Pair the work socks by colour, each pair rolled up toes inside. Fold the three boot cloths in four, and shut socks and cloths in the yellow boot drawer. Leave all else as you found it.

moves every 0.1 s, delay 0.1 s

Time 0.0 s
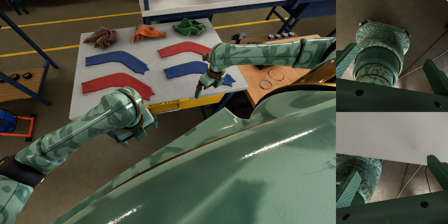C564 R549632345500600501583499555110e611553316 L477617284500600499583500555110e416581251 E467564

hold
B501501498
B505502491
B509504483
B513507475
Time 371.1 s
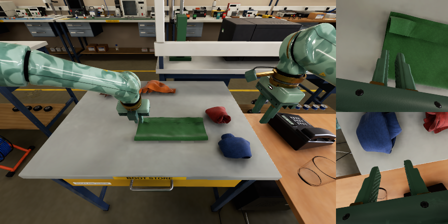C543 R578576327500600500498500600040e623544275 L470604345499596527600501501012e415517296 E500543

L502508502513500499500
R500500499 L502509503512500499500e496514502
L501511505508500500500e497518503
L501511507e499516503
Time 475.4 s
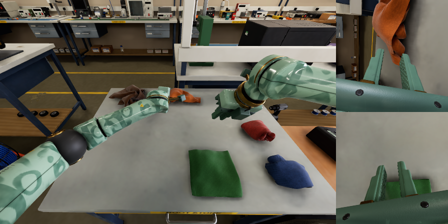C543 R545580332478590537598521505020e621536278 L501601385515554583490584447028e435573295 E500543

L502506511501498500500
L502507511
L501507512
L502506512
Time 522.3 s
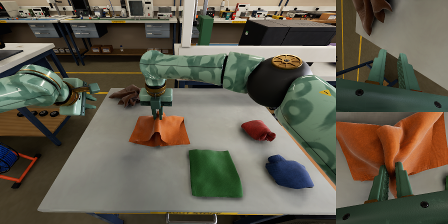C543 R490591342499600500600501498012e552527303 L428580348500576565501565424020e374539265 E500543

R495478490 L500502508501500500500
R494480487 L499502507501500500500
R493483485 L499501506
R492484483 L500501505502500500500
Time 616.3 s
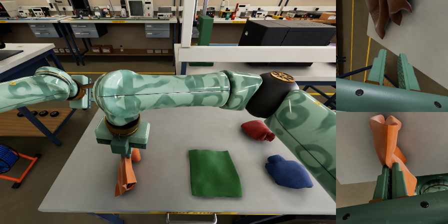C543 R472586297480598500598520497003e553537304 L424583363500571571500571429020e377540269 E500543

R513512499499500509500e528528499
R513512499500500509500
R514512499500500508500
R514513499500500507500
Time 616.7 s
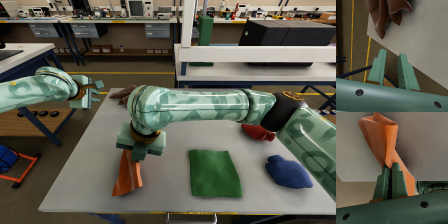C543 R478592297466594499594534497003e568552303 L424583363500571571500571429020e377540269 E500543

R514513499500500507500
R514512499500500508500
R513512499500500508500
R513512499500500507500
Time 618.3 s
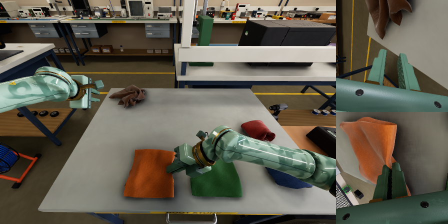C543 R504611296433575500574567497003e609578275 L424583363500571571500571429020e377540269 E500543

R505500500500500501500
hold
hold
hold
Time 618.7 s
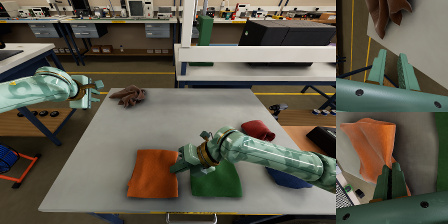C543 R505611297433574500574567497003e610578274 L424583363500571571500571429020e377540269 E500543

hold
hold
R500500499500500500517
hold
hold
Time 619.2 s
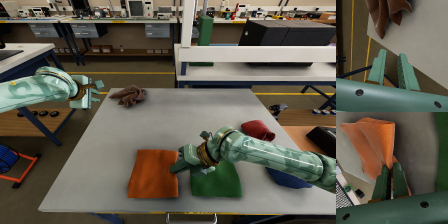C543 R505611296433574500574567497020e610578274 L424583363500571571500571429020e377540269 E500543

R500499500
hold
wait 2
R506496499
R513491499
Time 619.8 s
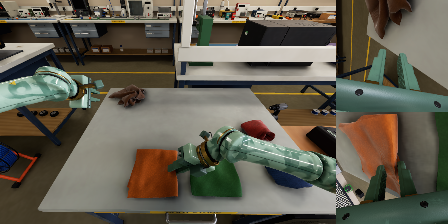C543 R505611296433574499574567497020e610578274 L424583363500571571500571429020e377540269 E500543

R518483501
R518477503
R514473506
R510473509
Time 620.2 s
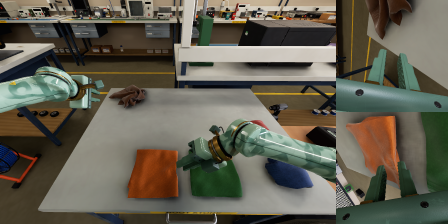C543 R513601298433574500574567497020e617570273 L424583363500571571500571429020e377540269 E500543

R509476511504497499500
R509479512510495499500
R509482512513493500500
R509484512514492500500
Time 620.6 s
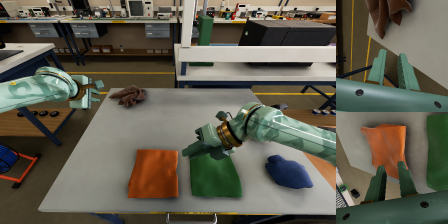C543 R517592303433574504574566510020e620564273 L424583363500571571500571429020e377540269 E500543

R509485512514492500500
R508486511514493499500
R508487511514493499500
R507488511514492500500
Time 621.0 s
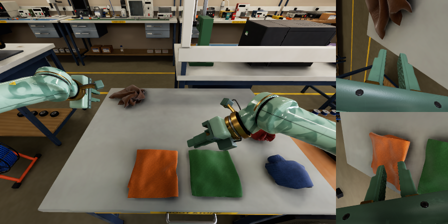C543 R521585308433573512572561533020e622562272 L424583363500571571500571429020e377540269 E500543

R507488512514492500500
R507489512514492499500
R506489511514492499500
R505489511514493500500
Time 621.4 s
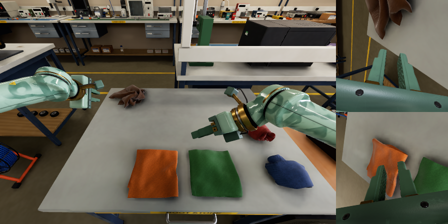C543 R524581314431570519567551553020e623561270 L424583363500571571500571429020e377540269 E500543

R504489511515493500500
R504489510515492500500
R502490510514492499500
R501490510514493499500
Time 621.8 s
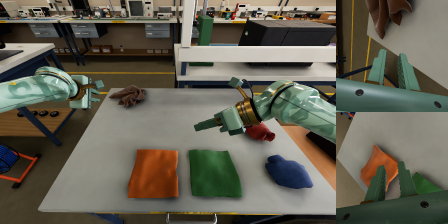C543 R525577318429566525561539569020e624561269 L424583363500571571500571429020e377540269 E500543

R500489510514493500500
R500489509514492500500
R500489509514492500500
R499490509514493500500
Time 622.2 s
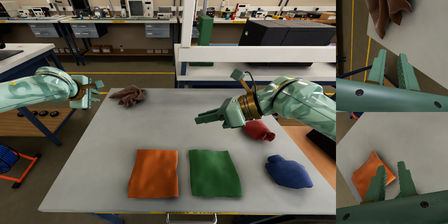C543 R525572323426560530551521583020e624562269 L424583363500571571500571429020e377540269 E500543

R499490509515493500500
R500491508514492499500
R500493506511494499500
R499495504508496500500
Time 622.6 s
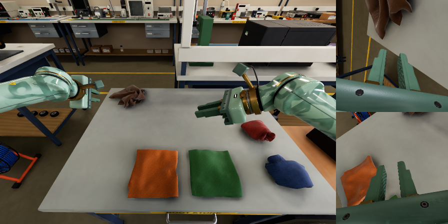C543 R525568326423555534542503591020e623563269 L424583363500571571500571429020e377540269 E500543

hold
hold
hold
L501500501500503502518
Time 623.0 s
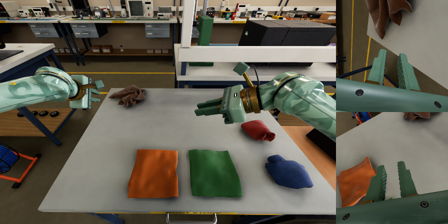C543 R525567327422553534540500592020e623564269 L424583363500571571500571429020e377540269 E500543

L503501502500506505500
L504503504500508508500
L505503505500510511500
L506504506500511512500
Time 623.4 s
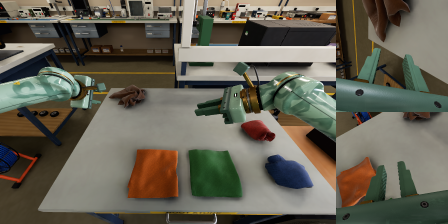C543 R525567327422553534540500591020e623564269 L426585364500571571484570430038e378540271 E500543

L506504506500511511500
L506504506500511511500
L506504506500511511500
L505505506500511511500
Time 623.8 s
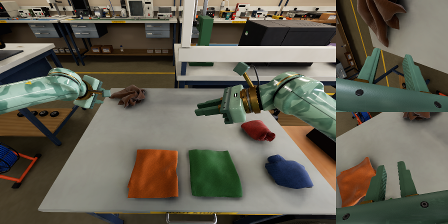C543 R525567327423553534540500591020e623564269 L428586367500571570463565434038e380540274 E500543

L505506505500511511500
L506506505501511511500
L506505506501511511500
L506505506500511511500
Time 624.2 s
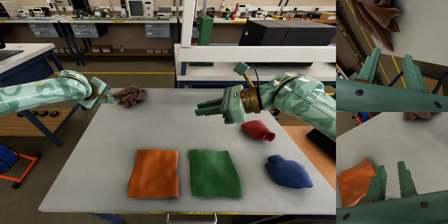C543 R525567327423553534540500591020e623564269 L431590370500571571440557443038e383540278 E500543

L505506506500511512500
L506506505500512511500
L506506505500511511500
L506507506500511511500
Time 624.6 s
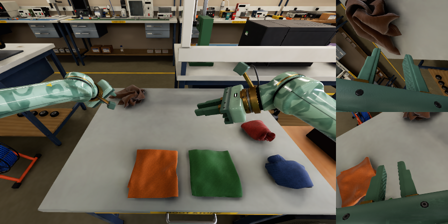C543 R525567327423553534540500591020e623564269 L433592373500571570422544455038e386541281 E500543

L506507506500511511500
L505508505500511511500
L506508505501511511500e507498506
L506508506501511511500
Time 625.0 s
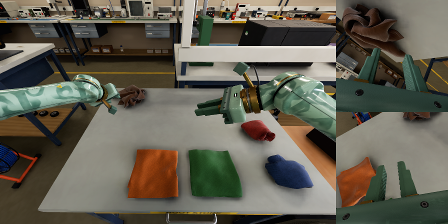C543 R525567327423553534540500591020e623564269 L436596375500571570411532467038e388541283 E500543

L506508506500511511500
L505510505500511511500
L506510505500511512500
L506510506500511512500
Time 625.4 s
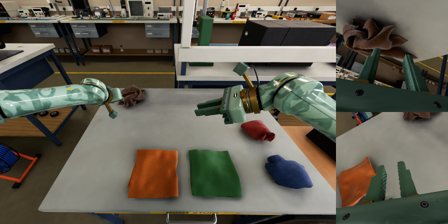C543 R525568327423553534540500591020e623564269 L438601378500571570402514486038e393542287 E500543

L506509506500511510500
L505508504500509508500
L503506502500506506500
hold
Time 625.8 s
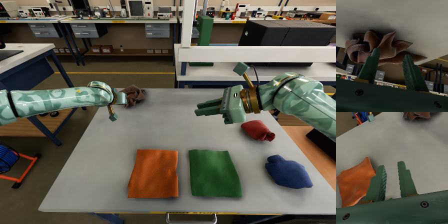C543 R525568327423553534540500591020e623564269 L441604380500571570400502498038e396542289 E500543

hold
hold
L501502502
L501506505
L502509507
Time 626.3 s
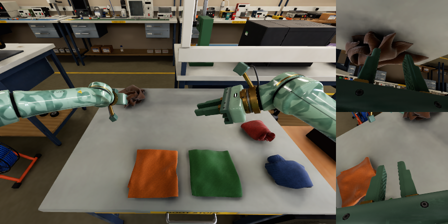C543 R525568327422553534540500591020e623564269 L441606381500571570400500499038e398543290 E500543

L502510508501500500500
L502511509
L502511509
L501509507
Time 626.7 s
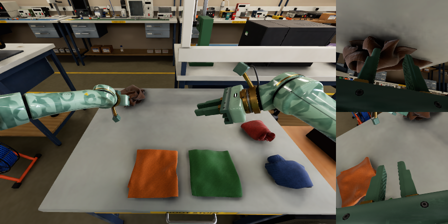C543 R525568327423553534540500591020e623564269 L441610385500571571400500499038e400546292 E500543

L501505504
L500502502
hold
hold
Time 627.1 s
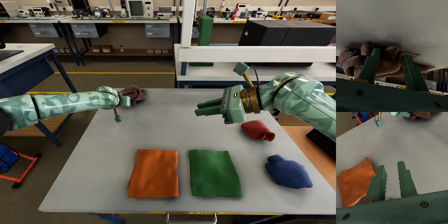C543 R525568327423553534540500591020e623564269 L442613387500571571400500499038e403548293 E500543

hold
L500499499500500501462
hold
hold
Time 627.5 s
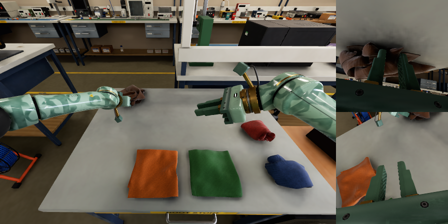C543 R525568327422553534540500591020e623564269 L442613387499571571400500500006e403548293 E500543

hold
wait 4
L500489499
L501477499499500499500
L502465497498500499500
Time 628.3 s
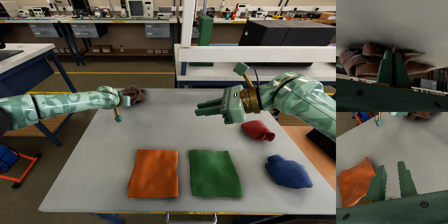C543 R525568327422553534540500591020e623564269 L442611387499571571400500500003e403547293 E500543

L502458496497500500500
L503455495497498498500
L504454495496495496500e499473499
L505454493495493494500e502472500
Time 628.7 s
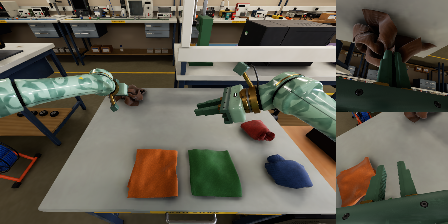C543 R525568327422553534540500591020e623564269 L443595386500573569400502498003e400538292 E500543

L507455492495492493500
L508455490495491493500
L510456489495490493500
L511456488495490493500
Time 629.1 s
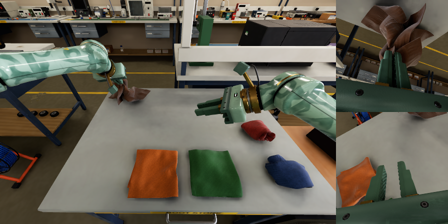C543 R525567327422553534540500591020e623564269 L446573382499578563402512485003e401524291 E500543

L512456488495490492500
L512458487494490492500e511473498
L514458485494490493500
L515459483494489493500
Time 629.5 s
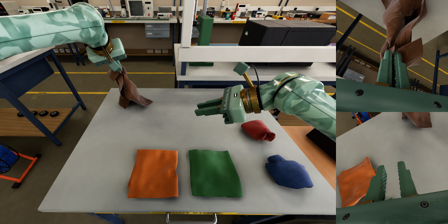C543 R525567327422553534540500591020e623564269 L451556377500582557406520471003e405516290 E500543

L516460482493488493500
L517461481493488494500
L519463480494488494500
L521465478494488494500
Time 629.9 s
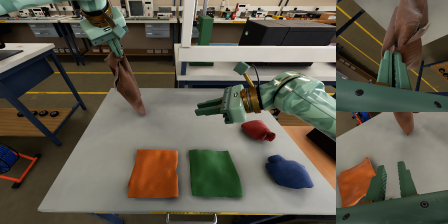C543 R525567327422553534540500591020e623564269 L458539370499587549415525453003e412504289 E500543

L522466477493488494500
L524467476493488494500e526474491
L526469475493488494500
L527472475493488494500
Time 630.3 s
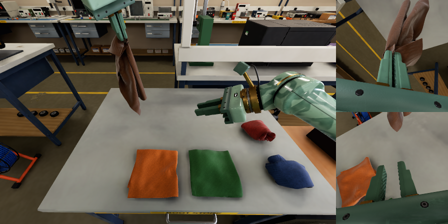C543 R525567327422553534540500591020e623564269 L467524360499592540428527436003e421494286 E500543

L528474474493488495500e529487497
L530477473493489496500e529493500
L530480474493490497500e529496500
L524485479494492498500e525497499
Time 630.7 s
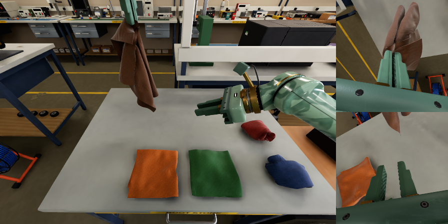C543 R525567327422553534540500591020e623564269 L480513349500595531443525422003e433487284 E500543

L517490485496494498500e518498499
L509495492
hold
hold
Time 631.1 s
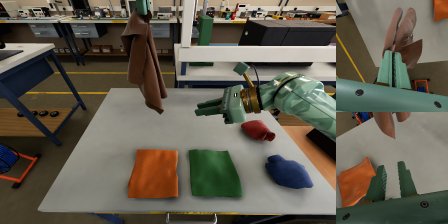C543 R525567327422553534540500591020e623564269 L488508343500597525450522416003e441486283 E500543

hold
hold
hold
hold
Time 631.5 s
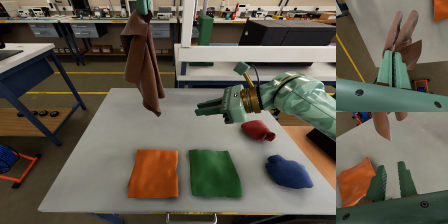C543 R525567327422553534540500591020e623564269 L488508343500597525450522416003e441486283 E500543

hold
hold
hold
hold
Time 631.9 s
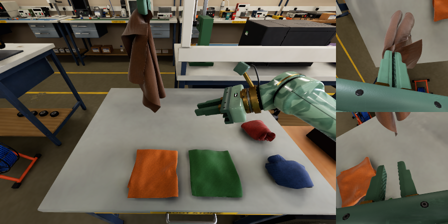C543 R525567327422553534540500591020e623564269 L488508343500597525450522416003e441486283 E500543

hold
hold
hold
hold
